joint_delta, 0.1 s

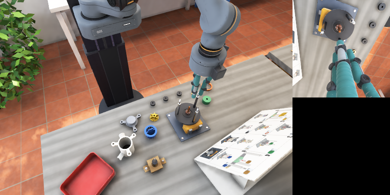R joints -39 21 42 86 -16 60 32, 585 228 1039, 0 0 -100, -50 -86 0, 20. Torso joints 885. Base. Camera 894 -88 1581, -55 20 -81, 39 92 -4

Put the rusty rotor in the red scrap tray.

R477549550502515440495500 B500500500
